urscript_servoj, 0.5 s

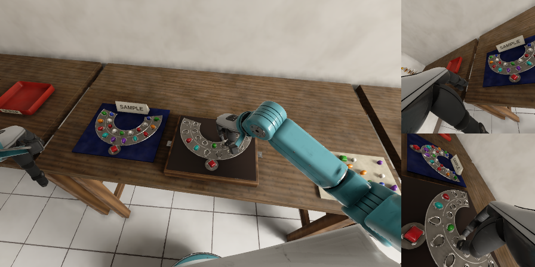R joints 21 30 -31 113 24 -73 19, 467 -170 68, 1 0 -100, 94 34 2, 4, tips 15 32 124, 16 58 126, 6 44 72. L joints 53 70 -57 138 38 -90 81, 412 302 199, 2 1 -100, -94 -34 -2, 96, tips 15 12 123, 21 -106 124, 4 -106 125. Torso joints 366. Base. Head -12 53. Camera 122 -16 593, 59 -13 -80, -21 -98 0
servoj([0.3743, 0.5283, -0.5396, 1.9666, 0.4146, -1.2675, 0.3397]) # right
rq_move(245) # right
set_thumb([0.015, 0.032, 0.124]) # right
set_index([0.016, 0.058, 0.126]) # right
set_middle([0.006, 0.044, 0.072]) # right
servoj([0.9327, 1.2157, -0.9940, 2.4032, 0.6718, -1.5754, 1.4163]) # left
rq_move(0) # left
set_thumb([0.015, 0.012, 0.123]) # left
set_index([0.021, -0.106, 0.124]) # left
set_middle([0.004, -0.106, 0.125]) # left
set_torso([0.366])
set_base([0.000, 0.000, 0.0000])
set_head([-0.2110, 0.9253])

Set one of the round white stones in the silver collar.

servoj([0.3559, 0.5198, -0.5497, 1.9298, 0.3960, -1.2203, 0.3323]) # right
rq_move(252) # right
set_thumb([0.015, 0.034, 0.124]) # right
set_index([0.016, 0.056, 0.125]) # right
